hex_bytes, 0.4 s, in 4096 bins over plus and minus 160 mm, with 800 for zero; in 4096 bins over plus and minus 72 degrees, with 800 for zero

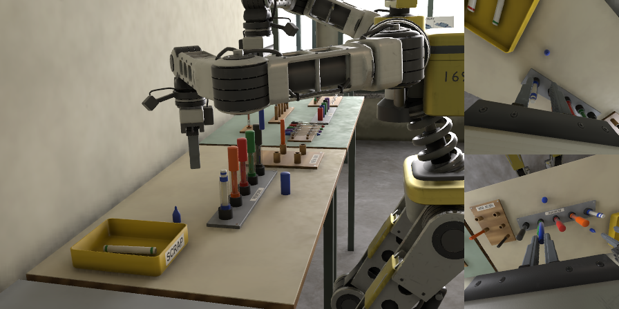R 58 202 1279, 0 100 0, -29 0 -96, 12. L -96 323 1089, 0 100 0, -9 0 100, 34. Base. Camera 464, -1 28 96, 100 5 0

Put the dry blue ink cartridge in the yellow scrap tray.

800800800800800800FFF5737A68CB7FC800884B0F800800800
